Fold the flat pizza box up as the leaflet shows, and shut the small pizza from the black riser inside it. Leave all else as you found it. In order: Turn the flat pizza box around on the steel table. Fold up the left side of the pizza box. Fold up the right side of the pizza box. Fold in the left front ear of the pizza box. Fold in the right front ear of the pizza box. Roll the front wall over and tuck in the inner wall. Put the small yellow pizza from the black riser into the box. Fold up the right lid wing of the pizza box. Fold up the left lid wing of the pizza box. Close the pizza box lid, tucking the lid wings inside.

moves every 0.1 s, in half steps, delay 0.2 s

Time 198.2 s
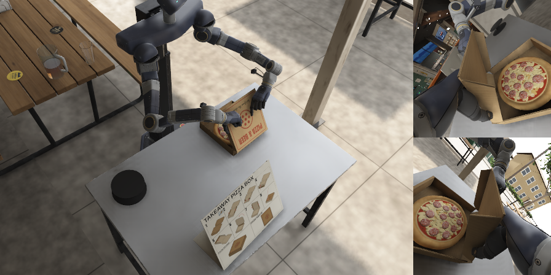C552 R547843542528596499579478557049t513505624i514594625m506544574r490540566l479539560e448833537 L579843573501596472560522577051t512497624i514406625m506457575r490460566l479461560e575825673

R494550533t502515500i503495501 L468552506t509481500i503505502
Rt502513501i504493502 L473538500t510482500i505507502
Rt503511500i506491502 Li506510503
Rt502509501i506489503 Lt509482500i507511503
Rt502508500i507488502 Lt509482500i507512503
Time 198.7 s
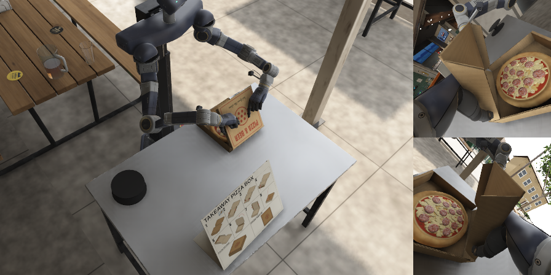C552 R544849545531595501579474556047t514509625i511598624m506544574r490540566l479539560e443841541 L576849576500596470559524577053t513497624i511402624m506457575r490460566l479461560e572831678

R513514518t502507501i507487503 L483516489i507513502
R522500514495500506500t502506500i507486502 L493502483505506498500i508514502e509482482
R529496504t501505500i507486502e526472484 L502496474i507514502
R538498492t499506500i505488501 L513500466i505513501
R539500482t496509501 L521500464t499478501
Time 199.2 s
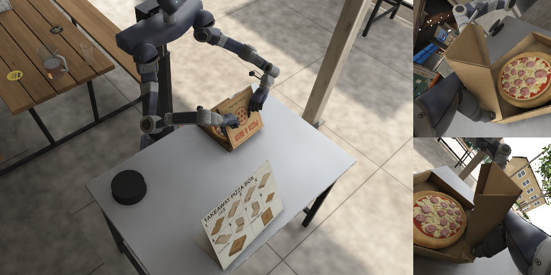C552 R546848544532595501578473556049t519504625i516592626m506544574r490540566l479539560e443841541 L577848574500596471560523576054t521501624i517407625m506457575r490460566l479461560e572830677

R537498476t494511501i502497501 L525498465t497479500i502504500
R533498475i500499501 L525496465t496480500i501503500
R532498474i499501501 L523496465t494481500i500502501
R532498474t494514501i499502500 L523496465498502499500t492481500i499501501
R533498475t495515501i500503500 L523496465t492482500i500500501
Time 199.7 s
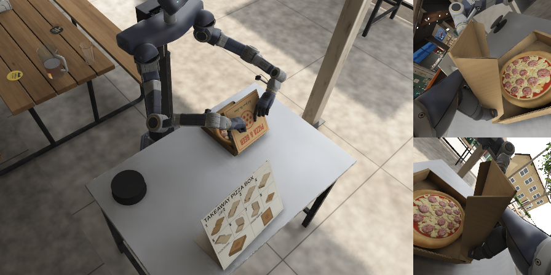C552 R555848537529596500579476556051t519498624i519586627m506544574r490540566l479539560e451834538 L585849566500596473560522577048t524498625i519413626m506457575r490460566l479461560e574824667

R526498484498500499500t495515500i500504499 L514496473t493483499i500501500
Ri499504499 Lt493484499i500500499
Rt496515500i499504499 Lt494485499
Rt496515500i499504499 Li500499500
Rt497516500 Lt496486499i501499500
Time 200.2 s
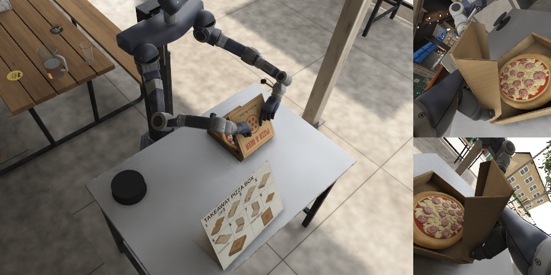C552 R560848531528596499580477556053t516499624i516590626m506544574r490540566l479539560e457829538 L591848560499596472560523576047t518496625i516411626m506457575r490460566l479461560e574820658

R503500508i499503500 L490500497t496487499i501499500
R496506516498500499500t498517501i500502500 L485506503t496488500i501499500
R489512526498502499500i500501500 L478512509498506499500t497489500i501498500
R484516530 L473516513e499514515
R486518527i501499500e484518505 L474518516t498489500i502498500
